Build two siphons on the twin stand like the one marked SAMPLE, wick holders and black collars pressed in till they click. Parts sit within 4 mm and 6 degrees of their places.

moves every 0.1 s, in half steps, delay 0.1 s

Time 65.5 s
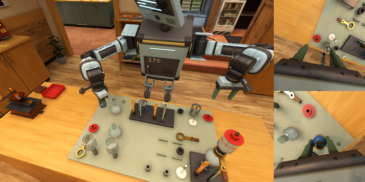C542 R446650390499600498433501574042e413613459 L607629379499600499400499506074e670588424

R592496553503476499500e503498495
R594498554500476500500e505488489
R592502553500476500500e508488484
R594500554501476498500e516494477
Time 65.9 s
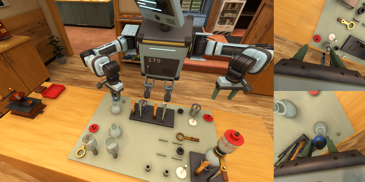C542 R465649402499600498421500561042e413610458 L607629379499600499400499506074e670588424

R594502554503476499500
R594500550500476500500e529492463
R598500541500476500500e539482452
R601500529501476498500e553486441
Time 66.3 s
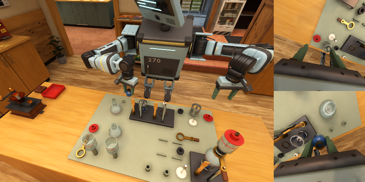C542 R485649413499600498411500546042e417609452 L607629379499600499400499506074e670588424

R604500510503476499500
R604500492500476500500
R601498471500476500500
R595500455501476498500
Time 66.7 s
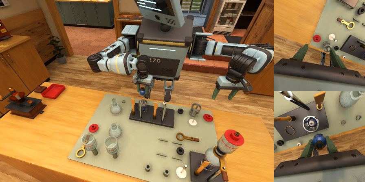C542 R507650414499600499404500529042e431608438 L608629379499600499400499506074e670588424

R590500443501476498500
R583504438498476499500
R580514436498476499500
R577528437498476499500
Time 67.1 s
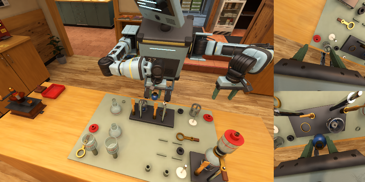C542 R526650402500600500401500512042e450607427 L608629379499600499400499506074e670588424

R566552445498478499500
R549572457498482499500
R528574474498488499500
R511564487
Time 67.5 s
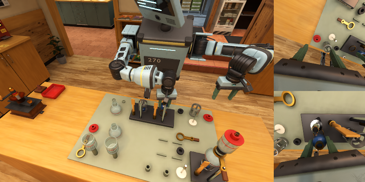C542 R539662392500600500400500497042e466610422 L608629379499600499400499506074e670588424

R502550496
R499536497500500500500
R498520499
hold
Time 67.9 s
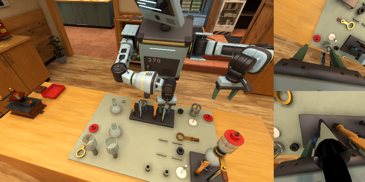C542 R540672391500600499400500496042e469616423 L607629379499600499400499506074e670588424

hold
R499506506
R498512513501500498500
R497516510
R498516504
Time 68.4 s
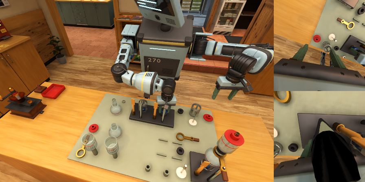C542 R539673392501600499400501496042e468617423 L608629379499600499400499506074e670588424

R500514500
R500508500
R500504500
R500502500
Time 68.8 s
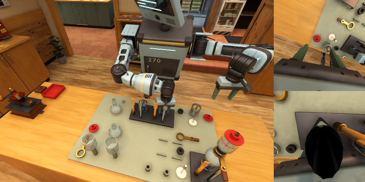C542 R539676393501600500400501496042e467619424 L608629379499600499400499506074e670588424

hold
hold
R500502500500500500516
hold
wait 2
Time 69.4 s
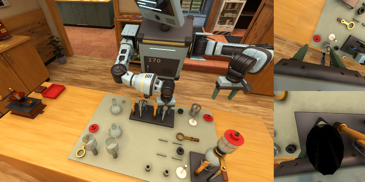C542 R539676393501600500400500496053e468619424 L608629379499600499400499506074e670588424

R500490500
R500472500
R500450500
R496436503
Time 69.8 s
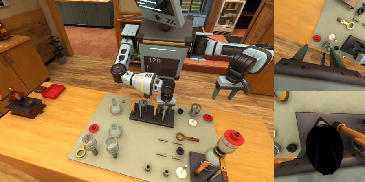C542 R539673393501600499400501496058e467617423 L608629379499600499400499506074e670588424

R480434515500504500500
R452442535500510500500
R429456550500514500493
R417472558500518500500
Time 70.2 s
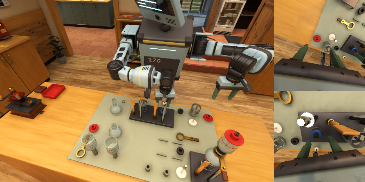C542 R534660396501600499400501499058e461611424 L608629379499600499400499506074e670588424

R410482552502520501500
R405486541502520501500
R399486525502520501500
R395484511502518501500
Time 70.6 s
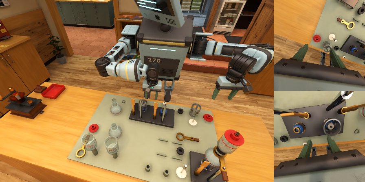C542 R516655407500600499401501513051e442610431 L608629379499600499400499506074e670588424

R394484498500518500500
R395484487500520500500
R398484482502520501500
R396484476502520501500
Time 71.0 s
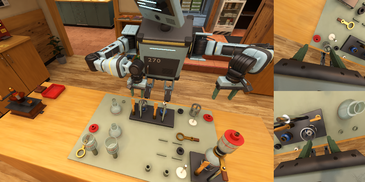C542 R493652407501600499404501527051e425608443 L607629379499600499400499506074e670588424

R397488475499518502500
R399494475499518502500
R408500478500516500500
R428510483500512500500
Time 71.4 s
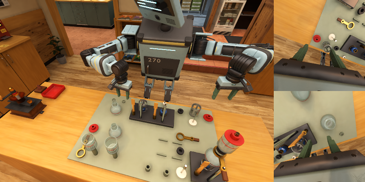C542 R474649403500600499408500538051e415606454 L608629379499600499400499506074e670588424

R452520488499508502500
R472526493
R487522496500502500500
hold
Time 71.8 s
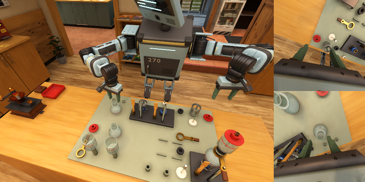C542 R460653399500600499411500546051e411608459 L608629379499600499400499506074e670588424

hold
hold
R501510503
R498520504
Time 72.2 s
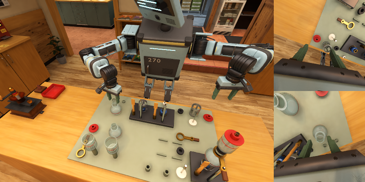C542 R459654399500600499411501546051e411608460 L608629379499600499400499506074e670588424

R497526505
R499526502
R500526500
R500524500
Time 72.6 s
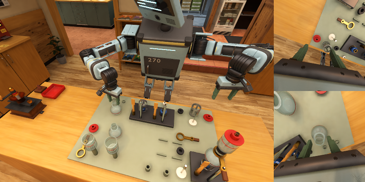C542 R459660399500600499411501546051e411610461 L607629379499600499400499506074e670588424

R500518500
R500510500
R500504500
hold
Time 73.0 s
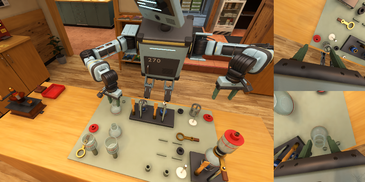C542 R459663399500600499411501546051e411612461 L608629379499600499400499506074e670588424

hold
R500500500501500503493
hold
R501500498500500500493
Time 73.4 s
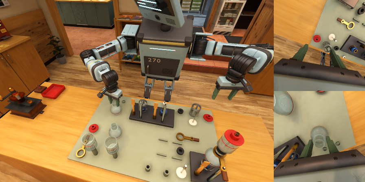C542 R459663400500600499411500546044e411612461 L607629379499600499400499506074e670588424

hold
R500500500500500500493
hold
R500500500500500500493
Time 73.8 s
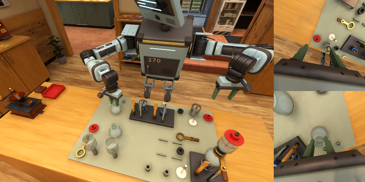C542 R459663399499600499411500546032e411612461 L608629379499600499400499506074e670588424

hold
R500500500500500500493
hold
R499488502
R501470503e498480499
R512452512500498500500
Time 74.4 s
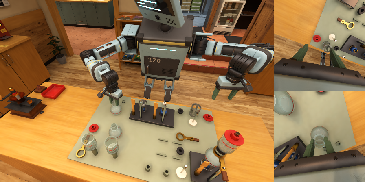C542 R459662400499600499411500546031e411612461 L608629379499600499400499506074e670588424

R530440530500494500500
R548438548500490500500
R565442558501488498500
R579448549501486498500
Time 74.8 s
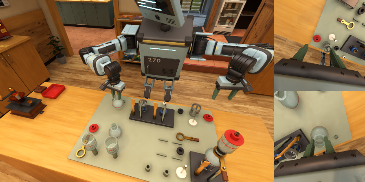C542 R465651405499600499410500543031e411606460 L607629379499600499400499506074e670587424

R587446526500484500500
R594444499500484500500e548458432
R592446475501486498500e558444430
R590448461501486498500e569446431
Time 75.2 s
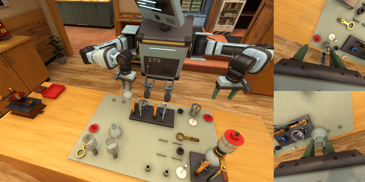C542 R482639412499600499405500532031e417600451 L607629379499600499400499506074e670588424

R588454456501486498500e574444438
R577474460500488500500e566458450
R559500466498492499500e550484464
R537522478498496499500
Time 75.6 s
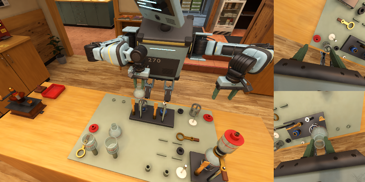C542 R499631404500600500403500524031e432589437 L607629379499600499400499506074e670588424

R516530490
R504524497
R500512500
hold
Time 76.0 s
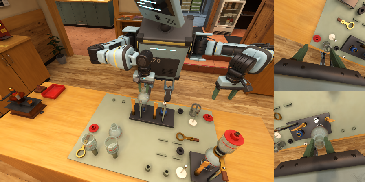C542 R505635400500600499402500521031e436591434 L607629379499600499400499506074e670588424

hold
hold
R496508503
R494516504502500501500
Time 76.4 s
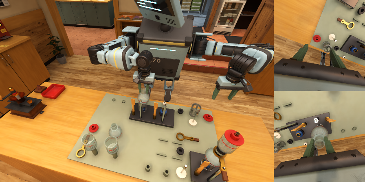C542 R505636400500600499402500521031e436592434 L608629379499600499400499506074e670588424

R496518503
R500516500
R500514500
R500508500
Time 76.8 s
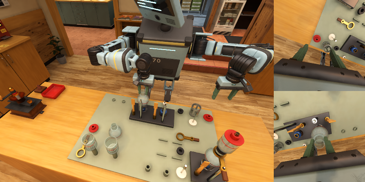C542 R505639400500600500402500521031e436593434 L608629379499600499400499506074e670588424

R500504500
hold
hold
R500502500500500500515
hold
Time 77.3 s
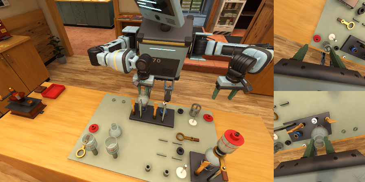C542 R505640401500600500402500521031e435594434 L608629379499600499400499506074e670588424

hold
hold
R500490500 L494496504500500500467
R500472500 L482488509500502500500
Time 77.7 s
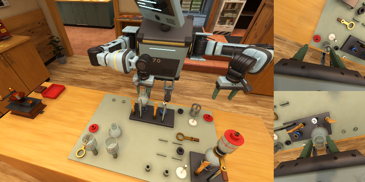C542 R505641401500600500402500521046e435594434 L608629379499600499400499506074e670588424

R499450502 L464492520500508500500
R496432503 L445510531500516500500
R485420508e497452510 L433530539500522500500
R468416516e480434528 L424544543500524500500
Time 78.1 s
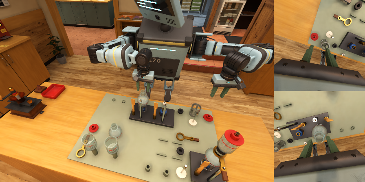C542 R504631401500600499402500521046e436589435 L600629383499600499401499512041e667586421

R448426526e461440543 L421548544500526500500
R430444535e445454558 L420550546500526500500
R418464541e436468569 L421552544500526500500
R413478542e432488572 L421552544500526500500
